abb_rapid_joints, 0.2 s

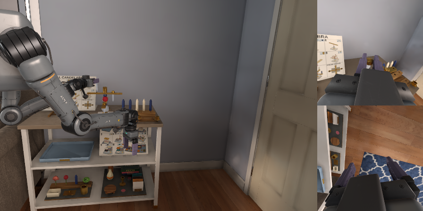R joints 25 -10 -21 60 -2 -86 25, 533 -34 669, 0 0 -100, 0 -100 0, 94. L joints -13 -1 -5 131 41 -19 -19, 487 383 1023, 83 55 4, 55 -84 0, 22. Torso joints 379. Base. Camera -19 -1025 1225, 58 78 -24, 81 -59 5
T_ROB_R: MoveAbsJ [24.6,-10.0,-21.0,59.9,-1.8,-86.3,25.0], vmax, fine, tool0;
T_ROB_R: g_MoveTo 94.0;
T_ROB_L: MoveAbsJ [-13.3,-0.5,-4.9,131.2,40.5,-18.8,-19.2], vmax, fine, tool0;
T_ROB_L: g_MoveTo 21.5;
Set_torso [379.4];
Set_base [0.0,0.0,0.0];

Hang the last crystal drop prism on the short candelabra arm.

T_ROB_L: MoveAbsJ [-13.9,-0.2,-5.0,130.1,40.1,-17.0,-18.0], vmax, fine, tool0;
T_ROB_L: g_MoveTo 11.4;
